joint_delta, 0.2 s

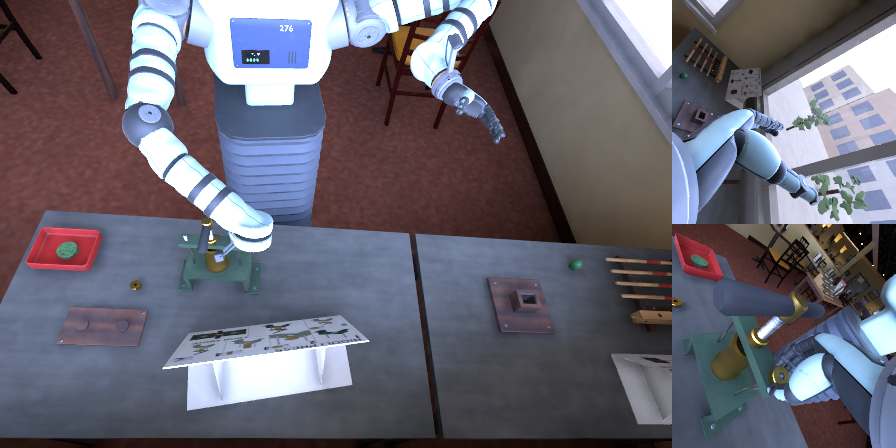R joints 79 25 -91 59 155 -125 -106, 441 -121 233, 0 -1 -100, -95 -32 0, 20, tips 12 23 104, 20 55 104, 5 56 105. L joints -12 117 16 138 37 -78 -117, 457 362 617, 94 -28 17, -33 -88 35, 81, tips 13 10 103, 18 -89 104, 3 -89 105. Torso joints 376. Base. Camera 954 -74 1094, -52 21 -83, 17 98 13

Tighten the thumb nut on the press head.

R466544549503515590639485t502516495i499495499m500492497 L502496499500500501496500 B500500500
